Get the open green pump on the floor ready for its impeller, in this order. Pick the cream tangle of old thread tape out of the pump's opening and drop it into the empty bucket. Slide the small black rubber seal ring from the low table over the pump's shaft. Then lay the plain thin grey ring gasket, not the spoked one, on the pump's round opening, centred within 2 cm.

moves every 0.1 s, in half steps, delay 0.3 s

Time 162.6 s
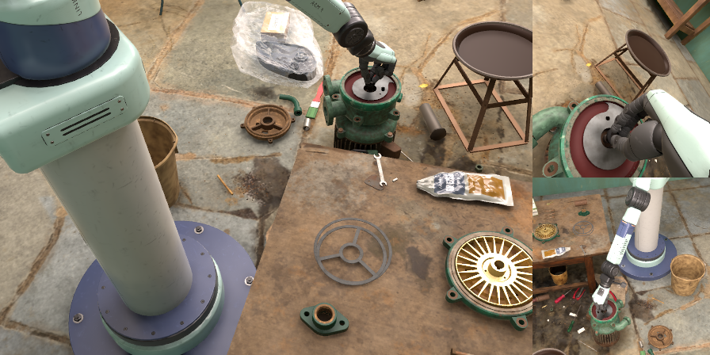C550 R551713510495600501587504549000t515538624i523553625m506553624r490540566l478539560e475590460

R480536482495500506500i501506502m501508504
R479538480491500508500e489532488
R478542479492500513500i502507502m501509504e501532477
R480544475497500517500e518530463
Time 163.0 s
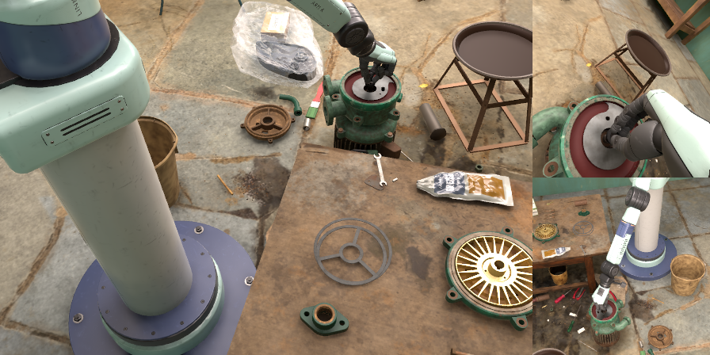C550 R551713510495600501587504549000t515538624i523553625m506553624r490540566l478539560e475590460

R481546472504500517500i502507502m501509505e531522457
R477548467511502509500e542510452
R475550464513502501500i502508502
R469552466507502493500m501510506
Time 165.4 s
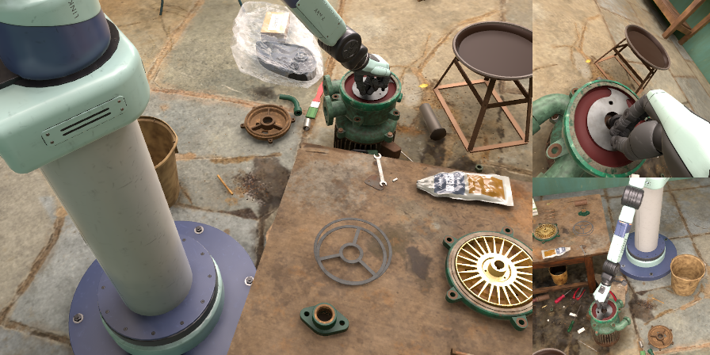C550 R548718504496600502587502549000t515537625i523548625m505553626r490540566l478539560e480588457

Ri504521501m503519506
Ri505524501m503519506
R498518504i505525503
Ri505524505m504517506
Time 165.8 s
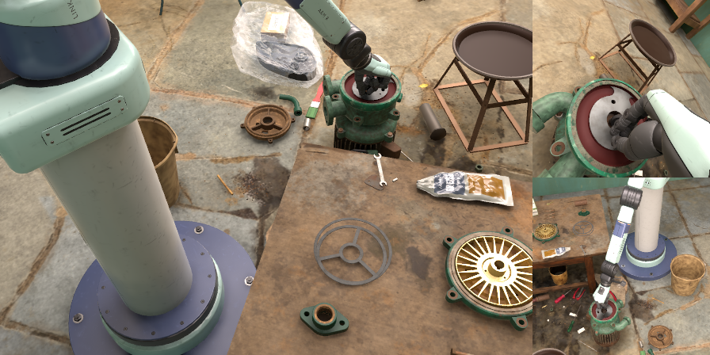C550 R547718505492600502587506549000t514538625i522548624m505554624r490540566l478539560e481589455

hold
Ri504523506
Ri504523506m503514506
Ri504522506
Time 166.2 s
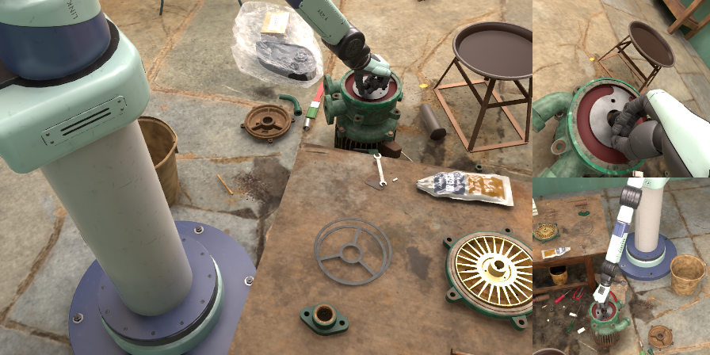C550 R547718505493600503587505549001t514538625i523550621m506558625r490540566l478539560e482589455

Rm503511506
R495516496i504522506
R495514496i504523506m502510506
R497510495i504524506m502508505
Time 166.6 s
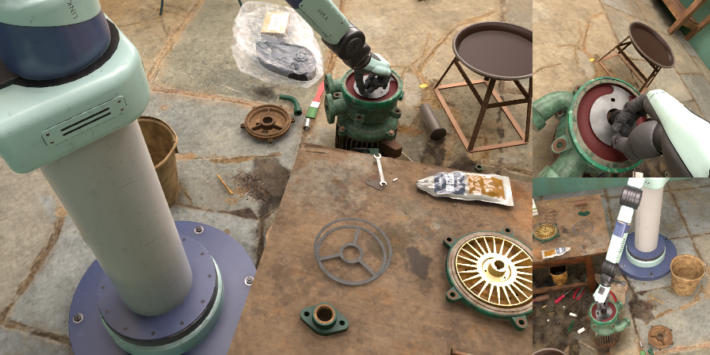C550 R547718505493600503587505549003t515538625i523553623m507560626r490540566l478539560e481589455

R497508495
R495504493m501505504
R495500493m501503503
R495494493i503518502m500501502
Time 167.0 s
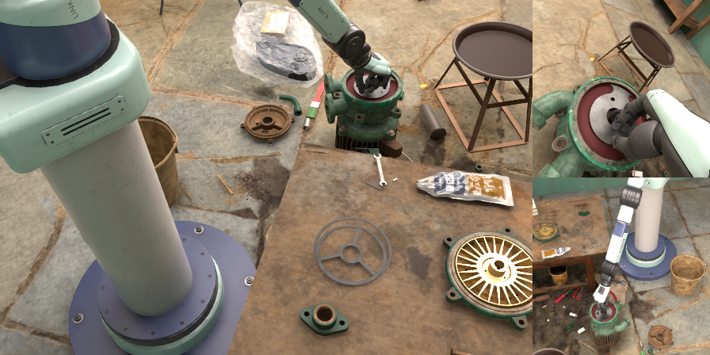C550 R547717505492600502587506549006t515538625i524557626m507561628r490540566l478539560e482588456

R495488493i503515501m500498500
R498474497i502512501m499495498
R502460503i501506500m499493497
R507460507501496497500i501500500m499494497
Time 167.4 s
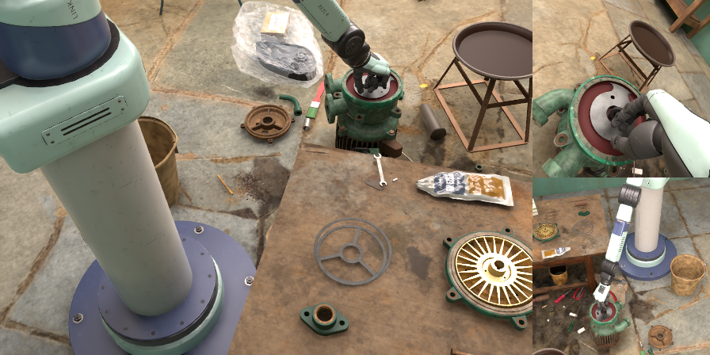C550 R546716504491600502587507549012t515538625i525565628m508566631r490540566l478539560e483585456

R510470508499492496500i498489498m499495497
R514480510501488494500i497485498
R515488511500486493500i497487497
R516492513502486492500i499492498
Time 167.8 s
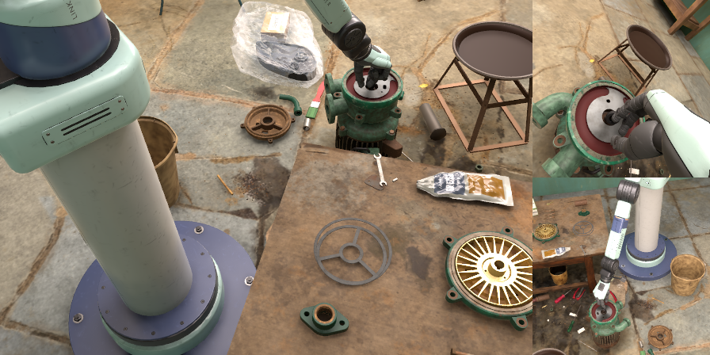C550 R547710504492600502586506550011t515538625i527571629m507558627r490540566l478539560e486578456

R516494513500484490500
R518494512502486492500
R516494513502486492500
R515494511500488493500
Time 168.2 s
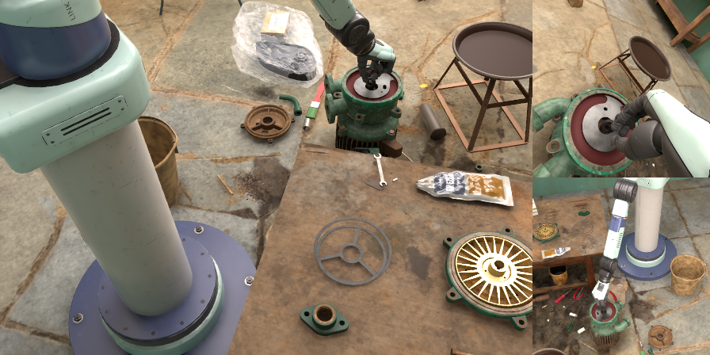C550 R549708506496600501582502557003t515538625i524556625m506556625r490540566l478539560e488577454

R512496506500490493500
R506496505
R504498502
R501500502500498500500
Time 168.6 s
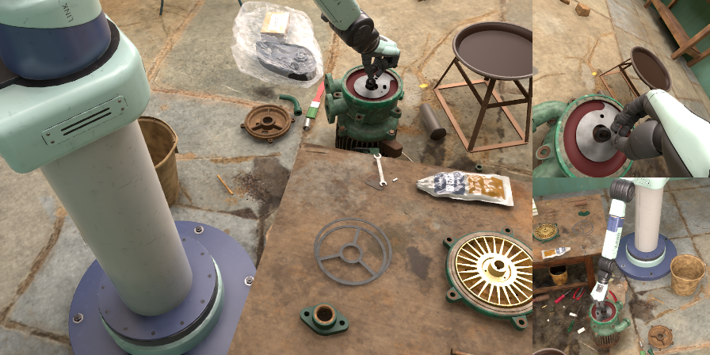C550 R552707508501600501577498564002t515538625i524555625m506556625r490540566l478539560e491578451

hold
hold
R492502496503500498500
R483506490505500494500e516494481
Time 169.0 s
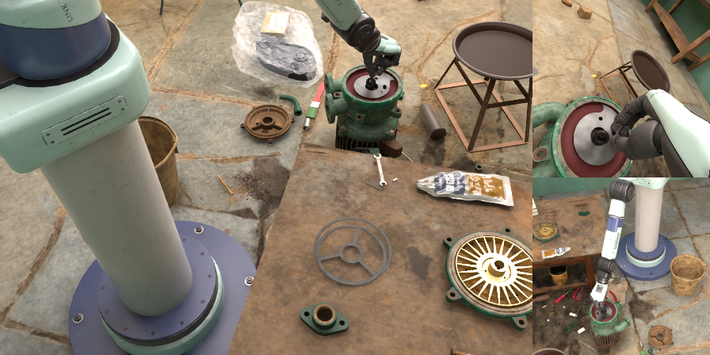C550 R553707509503600501576497565002t515538625i524555625m506556625r490540566l478539560e491579450

R467512481511500488500
R458516478513500484500
R458522478514500485500
R467528484509500489500
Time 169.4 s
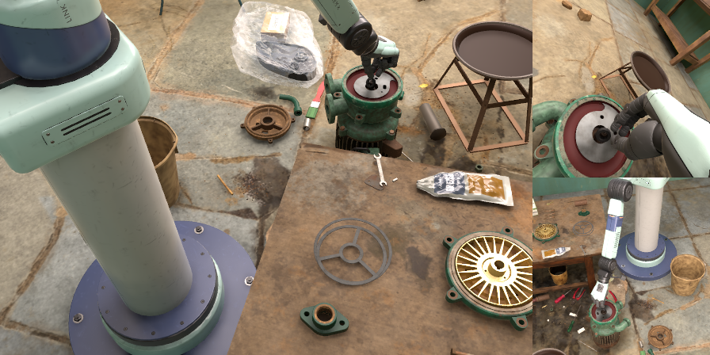C550 R551707508505600504575494566002t515538625i524555625m506556625r490540566l478539560e492579448

R480536489505500494500
R488540494
R494540495
R495534496
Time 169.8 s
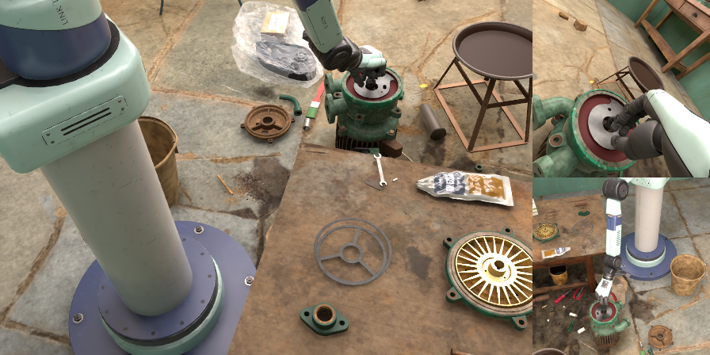C550 R545711504513599511574483565002t515538625i524555625m506556625r490540566l478539560e496580442

R494524495
R490514492
R489508491
R485508489
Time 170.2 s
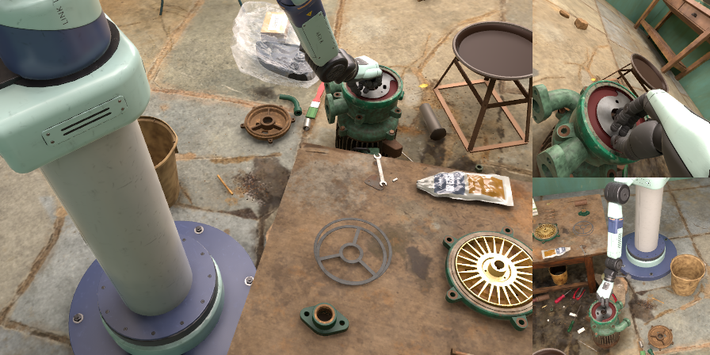C550 R544718503514598511574482565002t515538625i524555625m506556625r490540566l478539560e493587441

R484510487
R483510485t500496501
R481510484t500493501m500498500
R480508485t500490502
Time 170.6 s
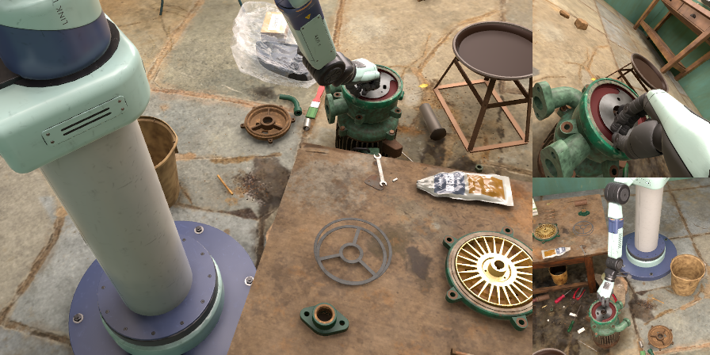C550 R543719503515598512574481564000t515542623i524555625m506557625r490540566l478539560e493588441

Rt499487504m500499500
Rt499483505
Rt499481505
Rt499478505
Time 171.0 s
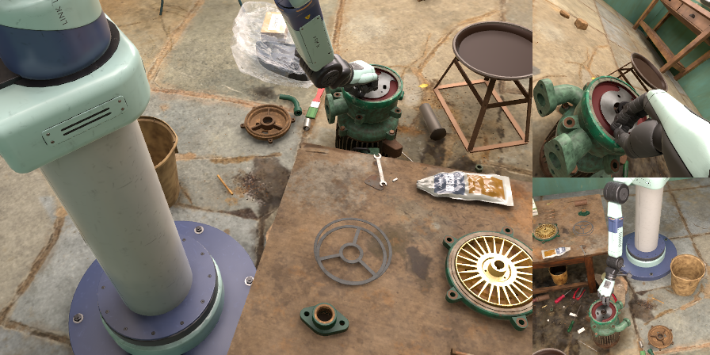C550 R541718501515598512574481564000t516549620i524557626m507556626r490540566l478539560e494587440

Rt499476506
R487512492t499475506
R484514491t499473506
R482516488t499471506
R478516486t498470507
R475518485t498467507
R474520484t498465506
R471522483t498462505
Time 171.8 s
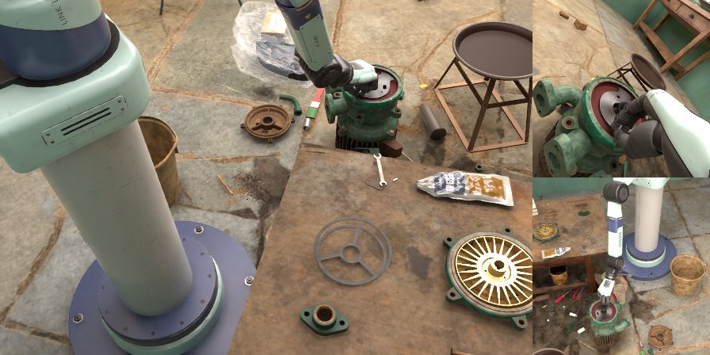C550 R542718501515598512574481564000t516547621i524556626m507556626r490540566l478539560e494586440

Rt498460505
Rt498457505
Rt498457506
hold
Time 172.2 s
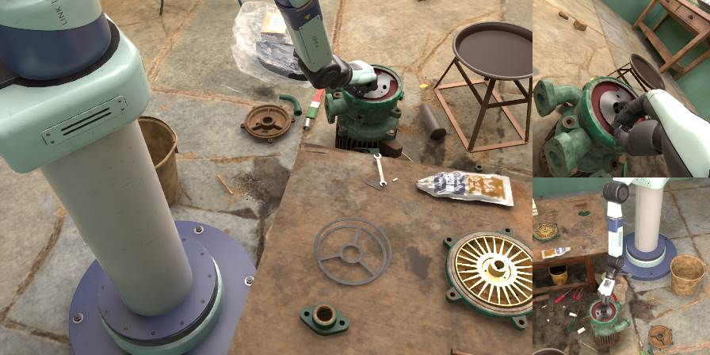C550 R541718500516598512574480564000t516549621i525557626m507556626r490540566l478539560e494586440

Rt499458505
Rt499460504
hold
R478526486
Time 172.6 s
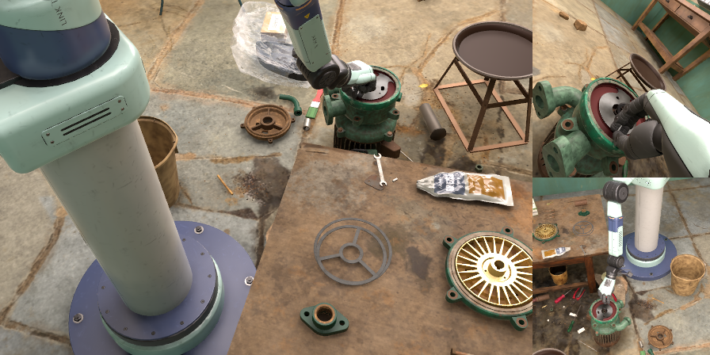C550 R540718500516598512574480564000t515544622i524556625m506555626r490540566l478539560e495586440

R474526484
R472526481
R468526478
R467526477
R464526476
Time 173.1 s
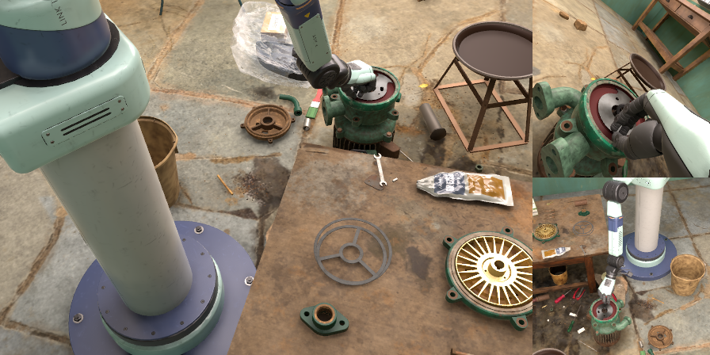C550 R540717500515598512574480564000t516542623i524556625m506555626r490540566l478539560e495585440

R463526475
R463524475
R463524475t499459504
R463524475
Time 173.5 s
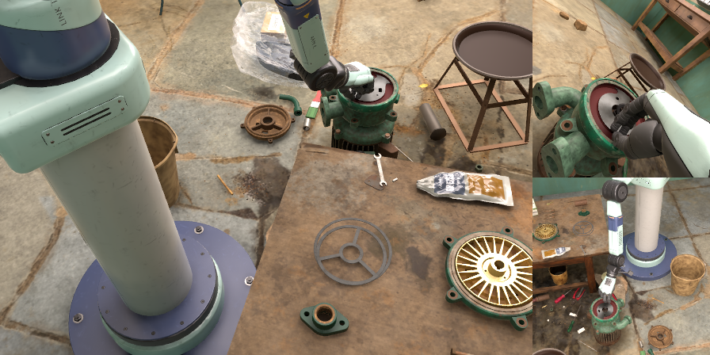C550 R539718499516598513574480564000t516543623i524556625m506555626r490540566l478539560e495585439

R464524476
R468524478
R473522482
R479518488
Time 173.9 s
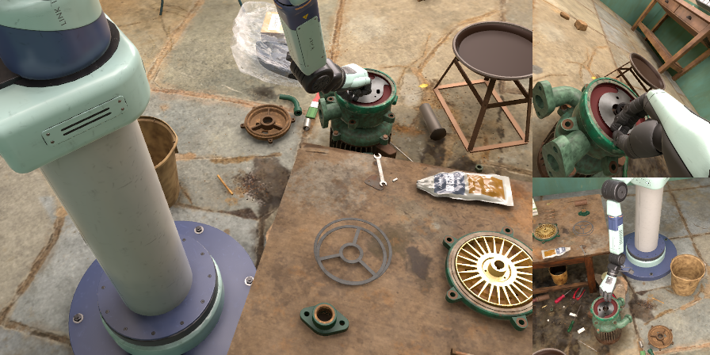C550 R537718497516598513574480564000t516545622i524556625m506555626r490540566l478539560e496584439

R488512494t499458504e502506492
R493506497e503502493
R497500499
R498486501t499467502
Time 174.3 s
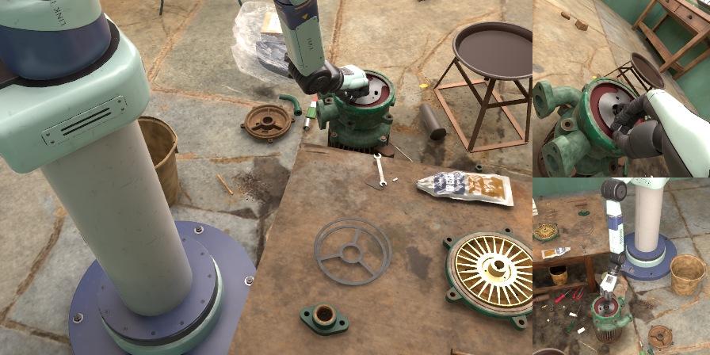C550 R536718496515598512574480564000t516544623i524556625m506555626r490540566l478539560e496583439

R501472504498500504500t499472502
R510458510496500505500t499477501
R521462520494500509500t500473498i500511500m500511500
R539470532489500512500t500485497i500516500m500518500
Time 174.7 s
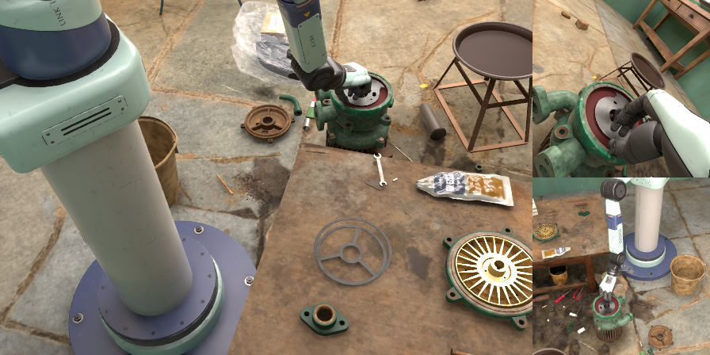C550 R537716497515598512574481564011t516529626i524556625m506555626r490540566l478539560e497582438

R547478536487500514500t500507498i500517500m500517500
R542486532489500512500t500517499
R529490524492500510500t500516500
R515494514496500505500
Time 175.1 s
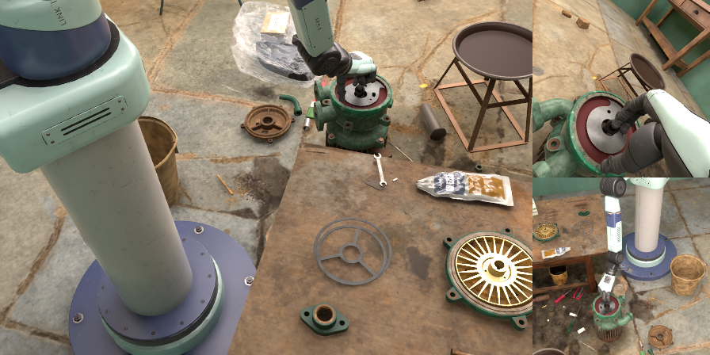C550 R540710500510599509575487565048t515501625i524564625m507565626r490540566l478539560e498575441

Rt500504500
hold
hold
R499510498502500499500
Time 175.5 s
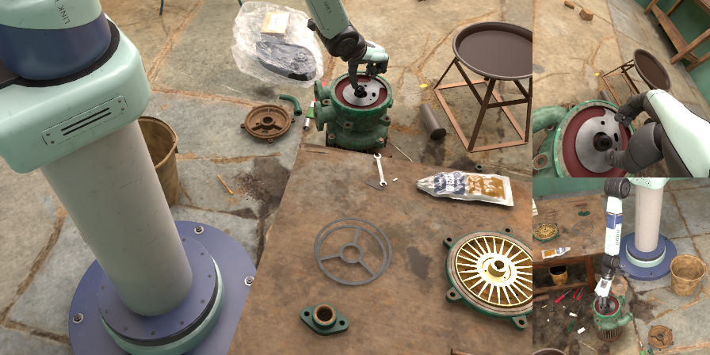C550 R545708505504600503576495565041t515518625i524574625m507574626r490540566l478539560e495575446

R496520498
R494532495502500496500
R495538496504498495500
R496538498
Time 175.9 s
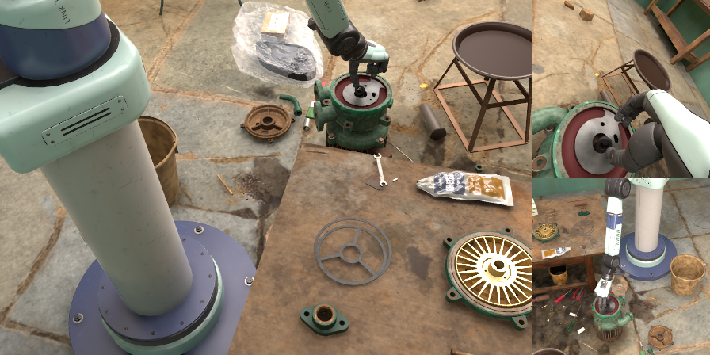C550 R546709505504600503576495565040t515519625i524574625m507574626r490540566l478539560e495575446

R500534500
R501526502
R502520503
R506510505
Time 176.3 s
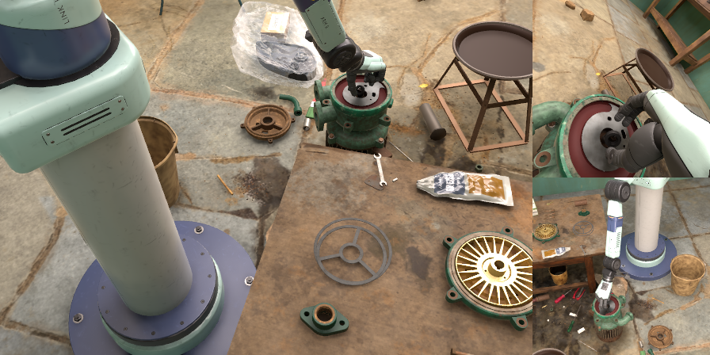C550 R545715504506600505575492566040t515519625i524574625m507574626r490540566l478539560e494582444

R506506505
R505504504
R502502503t500503499
R501500502t500504499
